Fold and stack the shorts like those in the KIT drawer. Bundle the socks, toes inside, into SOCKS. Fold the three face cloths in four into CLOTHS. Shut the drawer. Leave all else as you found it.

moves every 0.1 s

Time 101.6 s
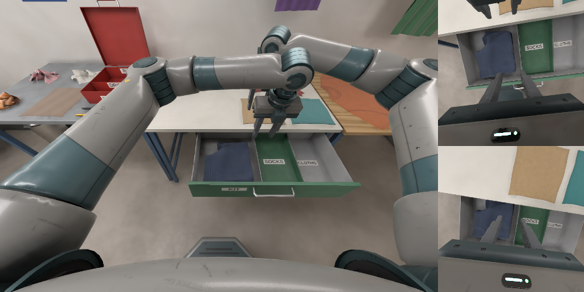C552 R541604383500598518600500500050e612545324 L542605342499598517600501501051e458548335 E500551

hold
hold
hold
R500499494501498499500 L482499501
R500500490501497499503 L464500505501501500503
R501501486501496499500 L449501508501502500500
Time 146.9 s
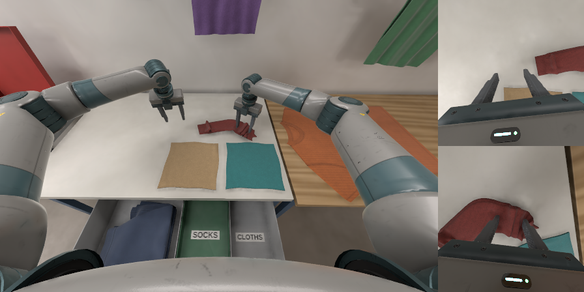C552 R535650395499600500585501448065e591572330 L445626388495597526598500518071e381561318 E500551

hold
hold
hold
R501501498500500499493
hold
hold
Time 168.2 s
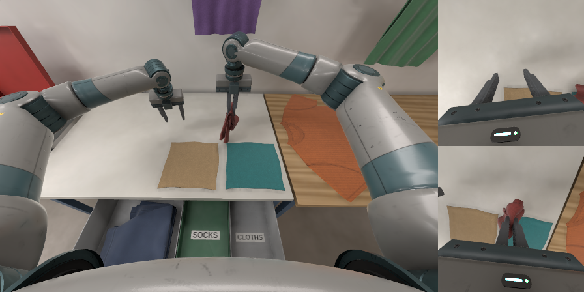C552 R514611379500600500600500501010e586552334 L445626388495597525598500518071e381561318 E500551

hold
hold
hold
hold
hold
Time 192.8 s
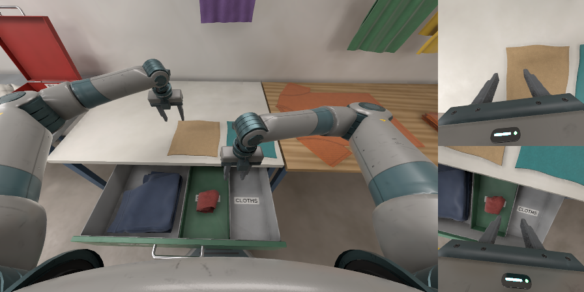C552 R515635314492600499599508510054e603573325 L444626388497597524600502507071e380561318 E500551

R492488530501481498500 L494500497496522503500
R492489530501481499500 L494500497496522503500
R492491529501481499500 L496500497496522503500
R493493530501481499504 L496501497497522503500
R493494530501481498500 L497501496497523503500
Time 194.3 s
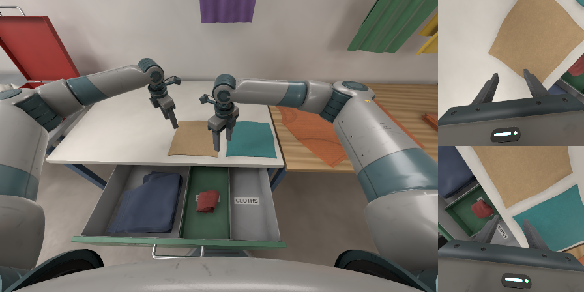C552 R504630351500600499562501578068e587562333 L441629385500600510563507423071e380559318 E500551

R489502534501481500503 L503504496497522502500
R487504537501480500500 L505506496497523502500
R486506539501480500500e472497506 L507507496497523501500
R486508540501480500500 L509509496497523501500e510503506
R486510540501480500500 L509510496497523501500e510503506
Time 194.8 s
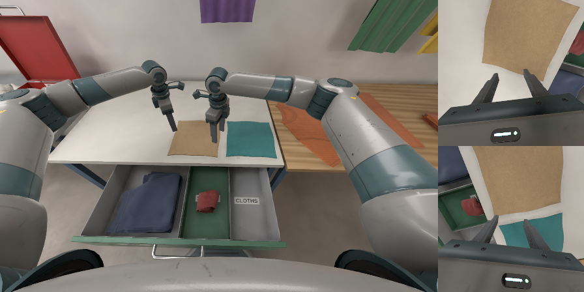C552 R499632366500600499538501592071e578561335 L443632384501600505535505407071e383560319 E500551

R487511537501480501500 L509511496497523501500e511504506
R488513532501479501500 L508512496497523501500e511506506
R491515524501479501500 L507513496497523501500e511506506
R494516517501481500500 L506514497498522501500
R497518509501486500500 L503516498499516501500
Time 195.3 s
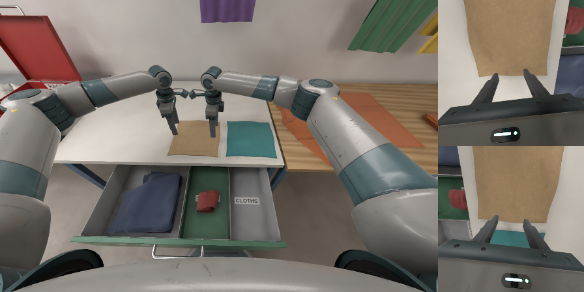C552 R494637379500600499511501599071e567563336 L445637382500600501504501400071e386561321 E500551

R499520504 L502519498
R500523501 L501523498
R500524500 L501524499
R500518499 L501519499
L501510499500500500500
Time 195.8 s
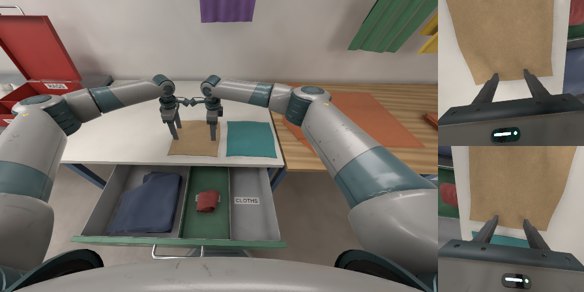C552 R494646380500600499504501600071e565568335 L446646382500600500496500400071e387566321 E500551

R501503499
hold
hold
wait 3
R502499499
hold
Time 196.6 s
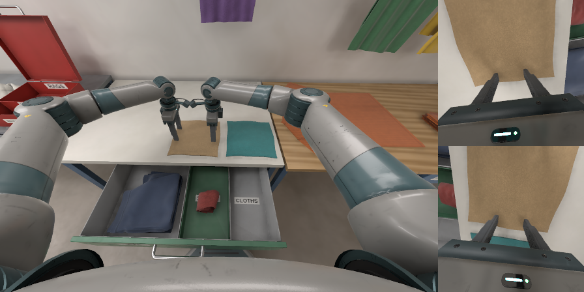C552 R494647380500600500504500600071e565568335 L446647382500600500496500400071e387566321 E500551

hold
hold
hold
R501501498 L501502499
R501504498 L501505499
R501507499 L501507499
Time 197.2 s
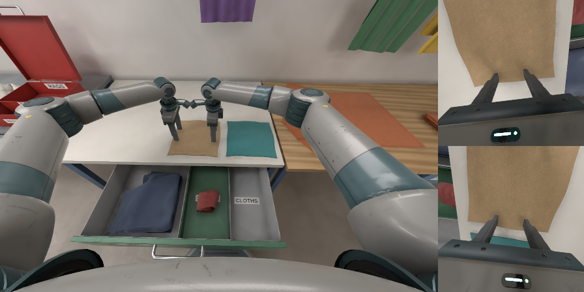C552 R494648380500600500504500600071e565569335 L446648382500600500496500400071e388567321 E500551

R501509499 L501508499
R501509499 L501508499
R501508499 L501507499
R501505499 L501505499
R501503499501500500497 L501503499500500500497
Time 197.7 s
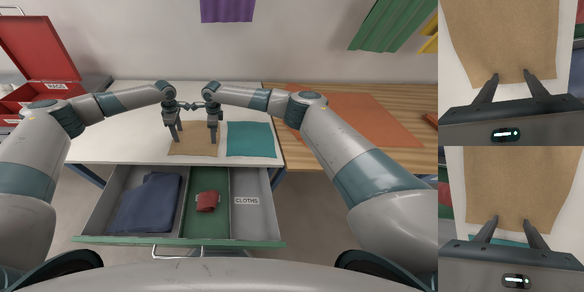C552 R494651380500600500504500600071e565571335 L446651382500600500496500400071e388569321 E500551

R501503499500500500509
hold
hold
hold
hold
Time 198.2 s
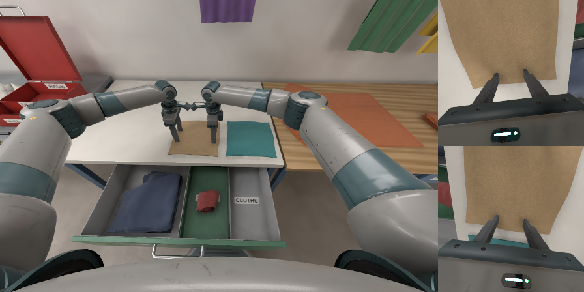C551 R494651381500600500504500600069e565571335 L446651383500600500496500400068e388569322 E500551

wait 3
R501503499500500501490 L500502499500500500493
R501503499500500501490
hold
R501502499500500500500
R501502499500500500493 L500502499500500500492
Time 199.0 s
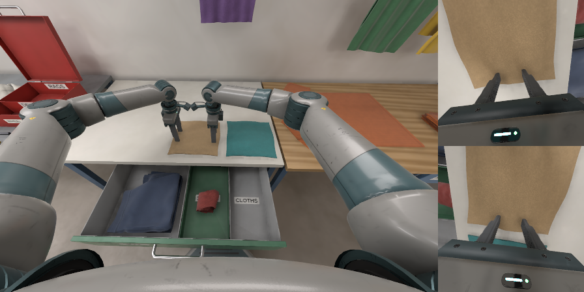C552 R494651381500600500504500600060e565571335 L446651383500600500496500400061e388569321 E500551

hold
hold
hold
R501503499500500500492 L500502499500500500490
L500502499500500500490
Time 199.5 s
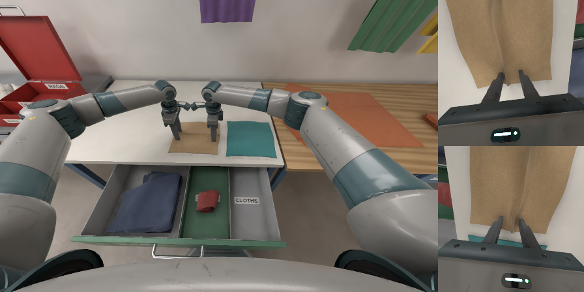C552 R494651381500600500504500600045e565571335 L446651383500600500496500400044e388569321 E500551

hold
hold
R501503499500500500491 L500502499500500500493
hold
hold
hold
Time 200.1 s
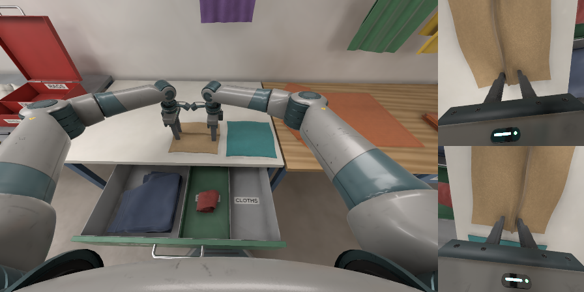C552 R494651381500600500504500600036e565571335 L446651383500600500496500400037e388569321 E500551

R501502499500500500492 L500502499500500500492
hold
hold
hold
R501503499500500500492 L500502499500499500491
hold
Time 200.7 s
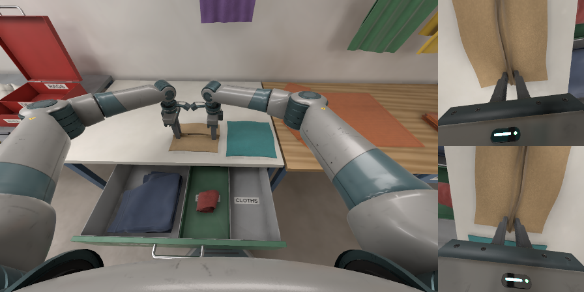C552 R494651381500600500504500600021e565571335 L446651383500600500496500400020e388569321 E500551

hold
hold
R501503499500500500490 L500502499499500501492
R501503499500500500490
hold
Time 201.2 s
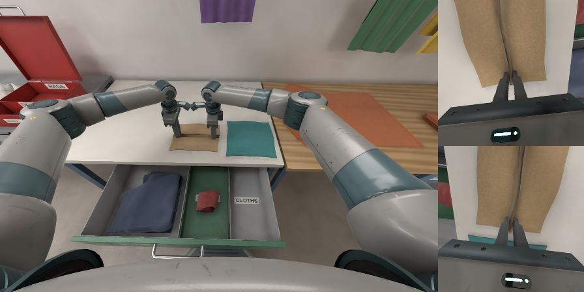C552 R494651381500600500504500600012e565571335 L446651383500600500496500400013e388569322 E500551

L500502499500500500500
hold
R501503499500500500495 L500502499500500500494
hold
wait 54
R501497499 L500497499
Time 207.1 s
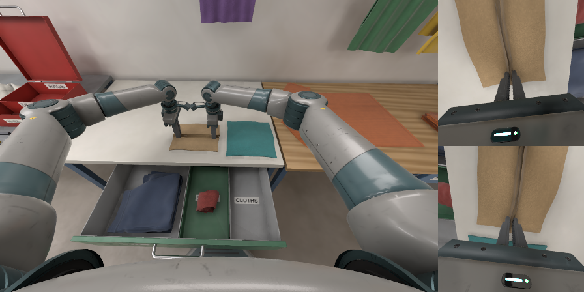C552 R494651381500600500504500600008e565571335 L446651383500600500496500400008e388569322 E500551

R501491500 L500491500
R501484501 L500484501
R501479501 L501479501
R502477501 L501477501
R502477502501500500500 L501477502501500500500e502488503
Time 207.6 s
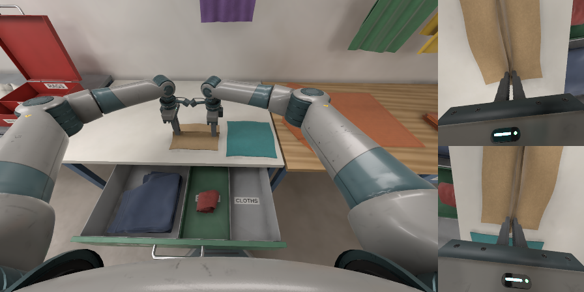C552 R494645381500600500504500600008e565568335 L446645383500600500496500400008e388566321 E500551

R501476505502500500500 L501477505502500500500e502488503
R501476508504499500500 L500476507504499500500e500487502
R501476510505499500500 L501475510505499500500
R501475513506499500500 L501474512506499500500
R501473517506499500500e497481502 L501473516506499500500
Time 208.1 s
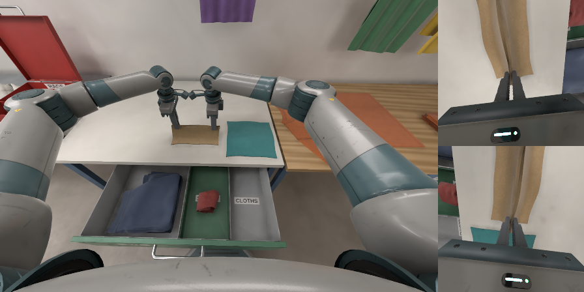C552 R494636384500600505503495600008e566563336 L446637386500600505497505400008e387561321 E500551

R501473519506499500500 L500473518506499500500
R501472522507499500500 L500472520506499500500
R501473522506499500500 L501472520507499500500
R501479516505500500500 L501479515
hold
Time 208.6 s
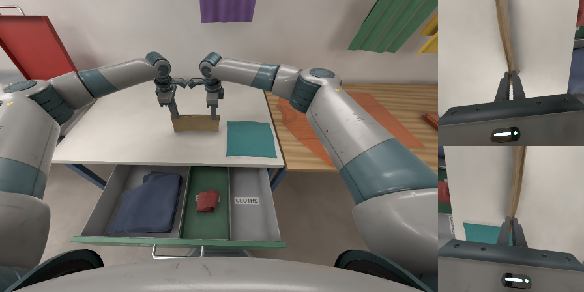C552 R494626393500599513502487599008e565555336 L446626394500599513498513401008e388556322 E500551

hold
hold
hold
hold
hold
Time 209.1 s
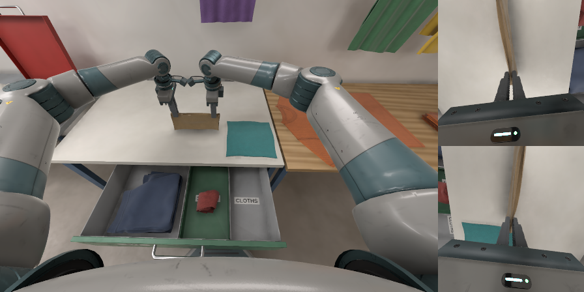C552 R494625393500599514503486599008e565555336 L446625395500599514498514401008e388556322 E500551

hold
hold
hold
hold
hold
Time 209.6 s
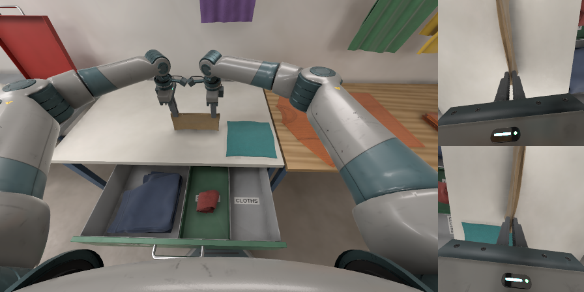C552 R494625393500599514503486599008e565555337 L446625395500599514498514401008e388556322 E500551

hold
hold
hold
hold
hold
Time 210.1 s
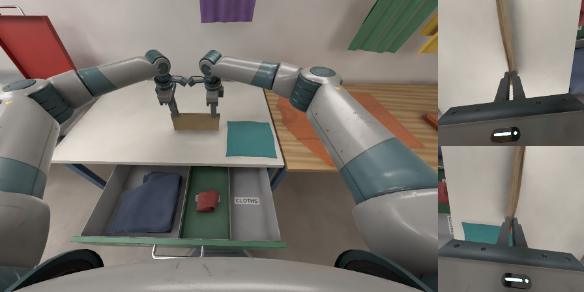C552 R494625393500599514503486599008e565555337 L446625395500599514498514401008e388556322 E500551

hold
hold
hold
R501502495504499500500 L501502494504500500500
R501505491507499500500 L501505489507499500500
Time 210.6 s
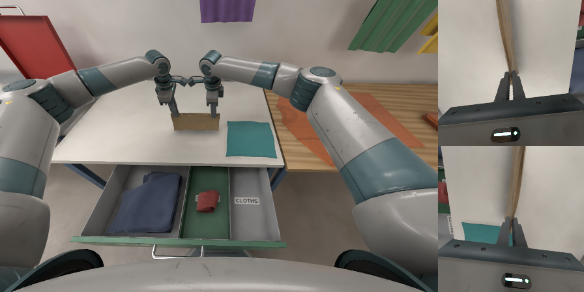C552 R494625393500599514502486599008e565555336 L446625395500599514498514401008e387556322 E500551

R501509487510499500500 L501508485510499500500
R501509486511499500500 L501509484511499500500
R501510485511499500500 L501510484511499500500
R501510485511499500500 L501511484511499500500e482506487
R501511485511499500500 L501510484511499500500e484506488
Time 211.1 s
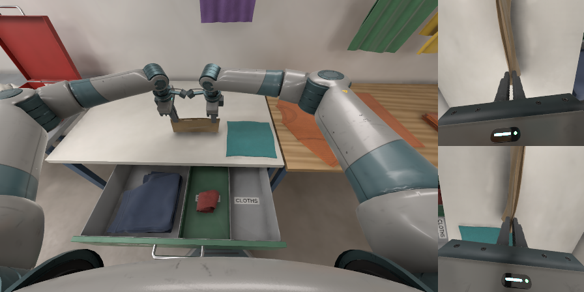C552 R494629388500596528501472596008e572557336 L446630389500596528499528404008e379559317 E500551

R501511485511499500500 L501510483511499500500e484510487
R501511484510499500500 L501511483510500500500e486512488
R501511484510500500500 L501511483510500500500
R501512484509500500500 L501512483510500500500
R501513483509500500500 L501512483510500500500
